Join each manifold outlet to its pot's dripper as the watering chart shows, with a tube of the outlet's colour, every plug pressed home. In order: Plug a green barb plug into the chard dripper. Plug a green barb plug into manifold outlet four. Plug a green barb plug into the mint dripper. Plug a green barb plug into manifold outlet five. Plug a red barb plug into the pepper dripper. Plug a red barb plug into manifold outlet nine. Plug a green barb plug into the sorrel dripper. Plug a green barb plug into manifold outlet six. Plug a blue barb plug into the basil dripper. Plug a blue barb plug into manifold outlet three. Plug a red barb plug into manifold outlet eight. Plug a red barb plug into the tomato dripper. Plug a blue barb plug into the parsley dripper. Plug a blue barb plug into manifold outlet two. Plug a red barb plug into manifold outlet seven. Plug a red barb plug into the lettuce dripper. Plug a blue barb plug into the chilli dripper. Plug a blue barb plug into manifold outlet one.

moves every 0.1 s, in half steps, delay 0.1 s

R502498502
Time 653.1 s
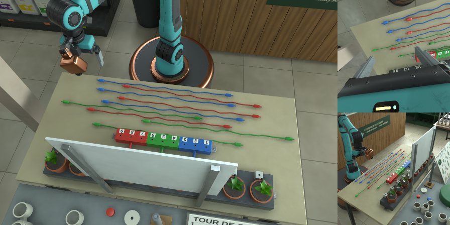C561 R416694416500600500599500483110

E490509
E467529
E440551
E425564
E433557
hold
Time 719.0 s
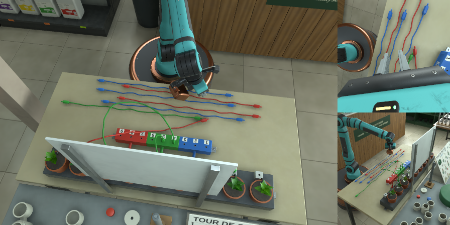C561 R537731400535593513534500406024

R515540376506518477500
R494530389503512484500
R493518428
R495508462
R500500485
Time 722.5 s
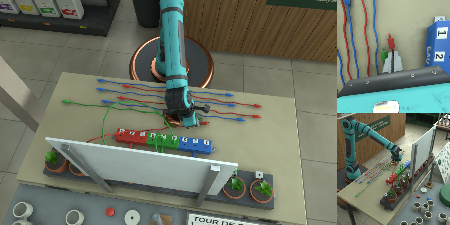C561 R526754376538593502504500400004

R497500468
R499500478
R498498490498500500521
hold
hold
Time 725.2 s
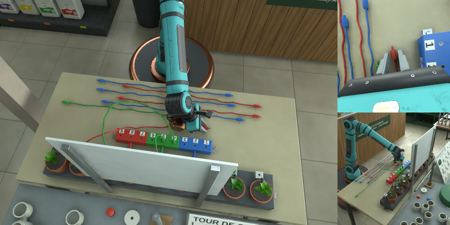C561 R534754371550587497494500400025

hold
hold
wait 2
R495466508500498502500
R489436523500496506500
R474410556499488516500
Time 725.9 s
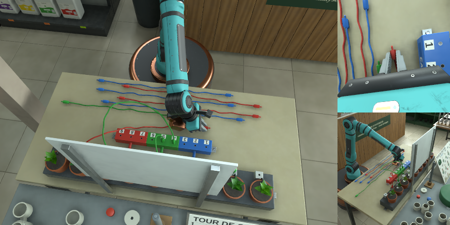C561 R534749372549587497494500400014

R457408587499482526500
R430412601498474536500
R405418597498470546500
R378428573494466554500
R358434547491462560500
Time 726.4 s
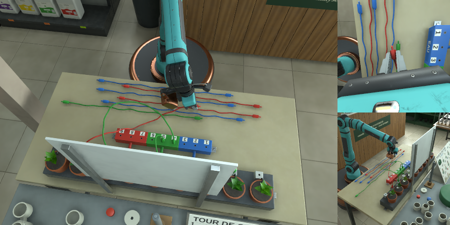C561 R518731391524597502513499401014

R344440524488458563500
R339444514483456566500
R338448510476456568500
R341448508471454568500
R342450504466454566500
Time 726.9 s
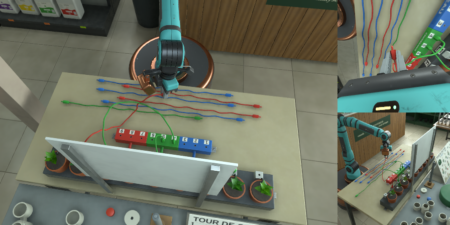C561 R484719394478597488544499410014

R343452492463454562500
R355464458459456557500
R370476420457456553500
R398496384456460546500
R422514365457464542500
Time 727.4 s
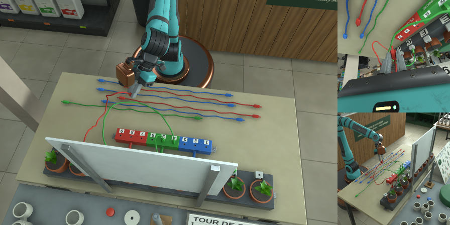C561 R453713383452573451571500430014

R446540374463470534500
R462564394469474525500
R475588428479480515500
R485600454486488508500
R493598476
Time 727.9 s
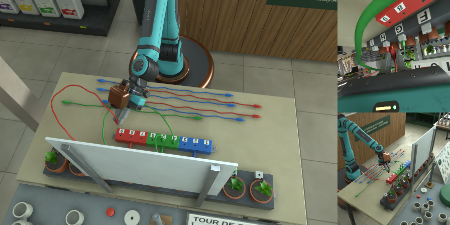C561 R444727362451551429582500443014

R497580485
R498552494500498500500
R499526498
hold
R499500503
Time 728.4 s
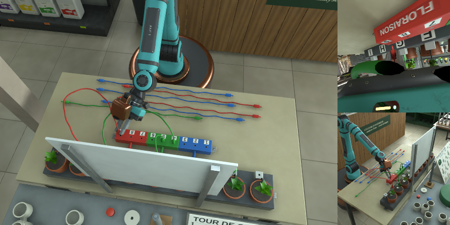C561 R444738360452550428583500444014

hold
hold
hold
hold
hold
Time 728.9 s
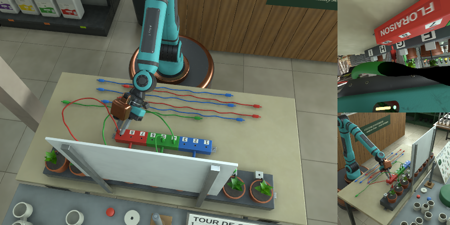C561 R444738360452550428583500444014

R501500502
R501504502
R502508503
R501510502
R501512502
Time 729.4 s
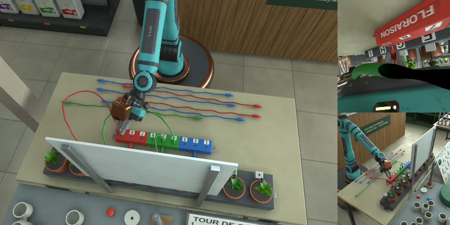C561 R444740360452550428583500444014

R501512502
R501512502
R499514503
R499516503
R499518503
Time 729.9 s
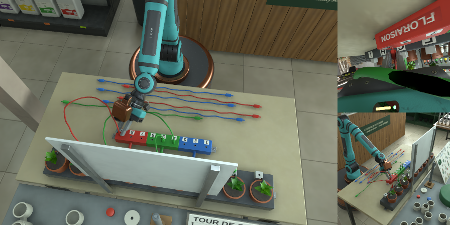C561 R444742360452549428583500444014

R499520503
R499524503
R499526503
R499520503
R499518503
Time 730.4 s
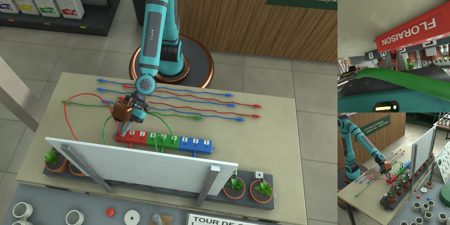C561 R444743360452548427583500445014

R499514503
R499508503
R499504503
R499500503
hold
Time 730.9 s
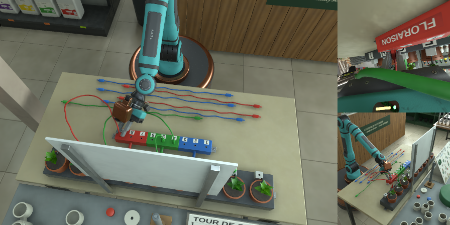C561 R444743360452549428583500444014

hold
hold
R499500503502500499510
hold
hold
R501498502
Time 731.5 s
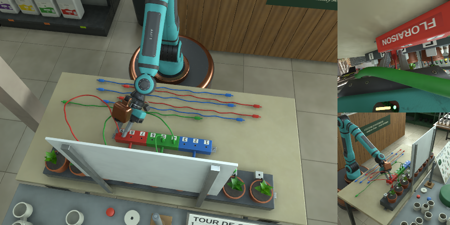C561 R444743360452551428583500445024

R506486508
R516462523
R519432533
R517408529502500499500
R509402518505500497500
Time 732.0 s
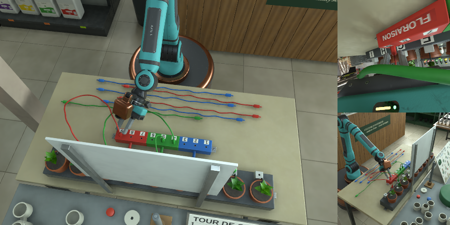C561 R446736364452551428583500444024

R503412508510500493500
R501420509515500490500
R503424515520500487500
R511426534527500482500
R520428561537500475500
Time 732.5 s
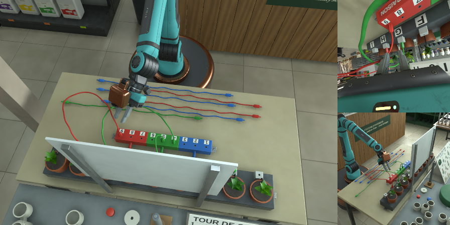C561 R447718366455561434583500444024

R528440592546498469500
R534462617557492464500
R522488625564482462500
R493506617565470464500
R457520594564458467500
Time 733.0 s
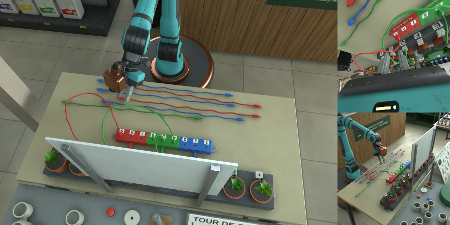C561 R452709388477589461586501449024

R428528569563450473500
R410532548563444480500
R403534538563440486500
R404536534561438494500
R407536536559436498500
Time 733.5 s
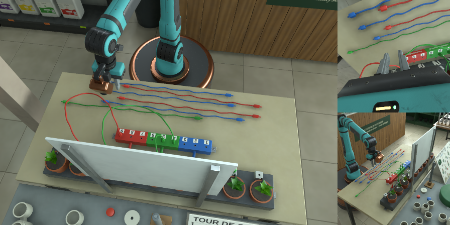C561 R436715400500600502599500488024

R406534539555432506500
R407532539550430509500
R405532544544428516500
R402532546539426518500
R399532550529422519500
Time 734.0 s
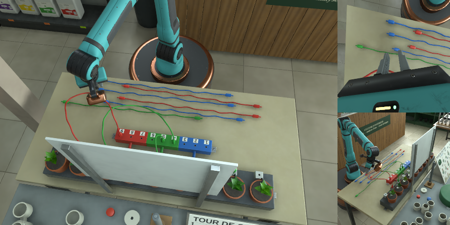C561 R416723409485592535592500540024

R390530555517418515500
R382530556508414510500
R370532557503414505500
R370544532501416504500
R383558489499422503500
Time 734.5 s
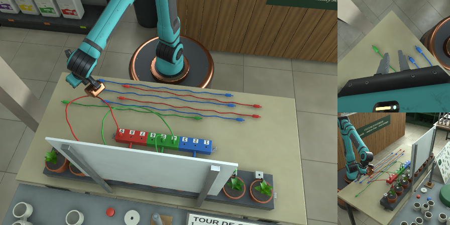C561 R390730420458587526551499586024

R410564448499436503500
R445558427499456503500
R472542435499476504500
R491522457
R497510480498496502500
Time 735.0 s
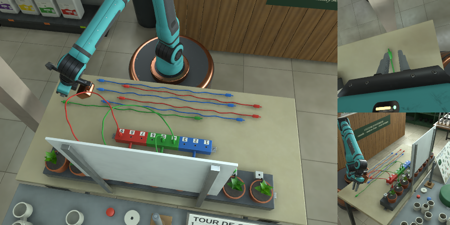C561 R375742409451587509517499599024

hold
hold
hold
hold
hold
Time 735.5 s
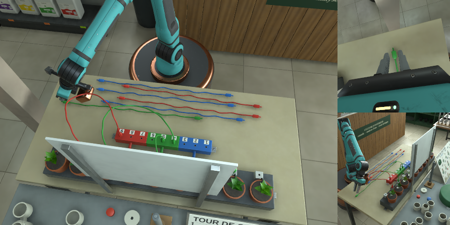C561 R375743408451587508516500599024

hold
hold
R504496501
hold
hold
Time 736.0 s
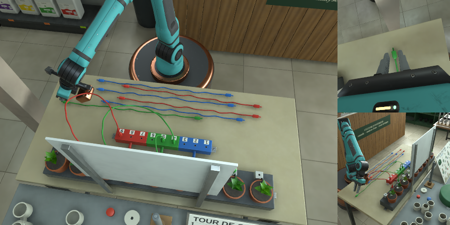C561 R375743408451587508516500599024

hold
R502520498
R501540496500498500500
R501554496
R502550500
R502536502
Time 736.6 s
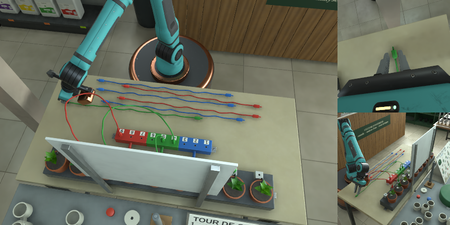C561 R375750407451587507515500599024

R502522502
R502510502
R502502502500500500475
hold
hold
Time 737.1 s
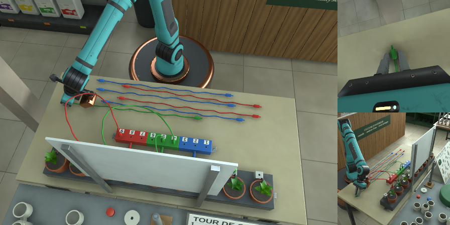C561 R375754407451587507515500599016

hold
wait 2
R503466508500502498500
R505432519499506494500
R512398553495516482500
R520390576493528469500
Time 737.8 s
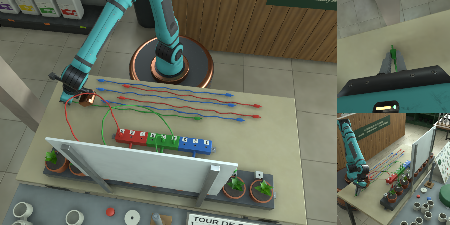C561 R375747409453588508517500599015

R535380561488538455500
R549374517484544448500
R560376462477548444500
R561386422473552444500
R555398400467554443500
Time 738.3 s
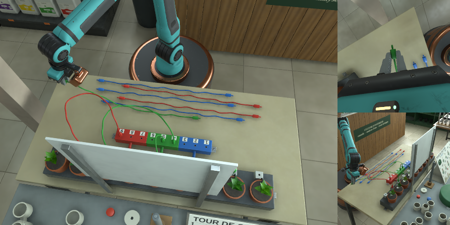C561 R384722414487599505545501589015

R549408392462554445500
R539422386455554448500
R530434381451556452500
R516452374447556456500
R505468368444556461500
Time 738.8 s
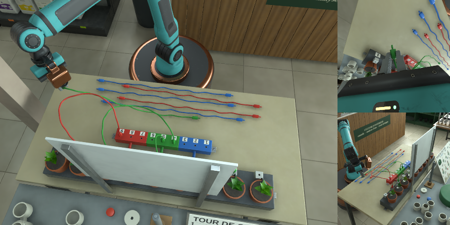C561 R393704389522594473578500563014

R496484360439554468500
R492496354437554473500
R492520354438554477500
R492548360442550482500
R494588391453542489500
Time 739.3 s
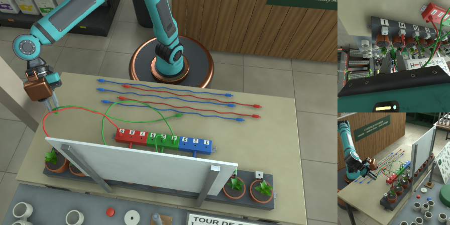C561 R392703358521566428596500528014

R496616425466530496500
R498618459482518499500
R499598478
R501562490498502500500
R502532496
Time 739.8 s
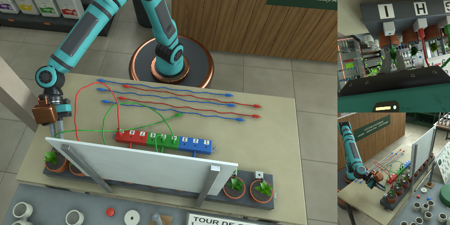C561 R391725344509551414599500511014

hold
R502502500
hold
hold
hold
